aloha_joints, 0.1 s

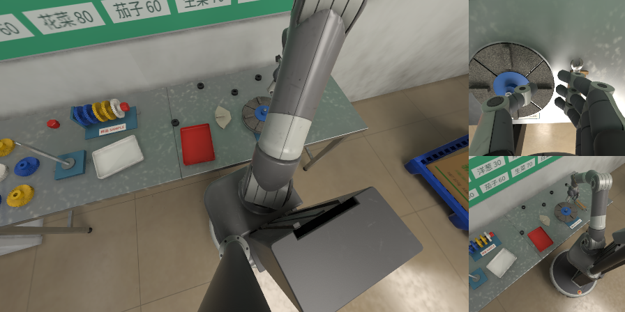R joints 42 31 2 104 -19 50 51, 467 -366 130, -1 -6 -100, -18 -98 7, 35, tips 0 -31 176, 30 28 178, 0 28 178, -30 28 178. Torso joints 742. Base. Camera -7 130 807, 36 -17 -92, -44 -90 0
[0.732, 0.543, 0.035, 1.819, -0.340, 0.874, 0.899, 0.23, 0.000, -0.031, 0.176, 0.030, 0.028, 0.178, 0.000, 0.028, 0.178, -0.030, 0.028, 0.178, 0.742, 0.000, 0.000, 0.000]

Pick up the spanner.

[0.826, 0.562, 0.022, 1.803, -0.325, 0.864, 0.789, 0.24, 0.000, -0.031, 0.175, 0.030, 0.029, 0.178, 0.000, 0.028, 0.178, -0.030, 0.028, 0.177, 0.742, 0.000, 0.000, 0.000]
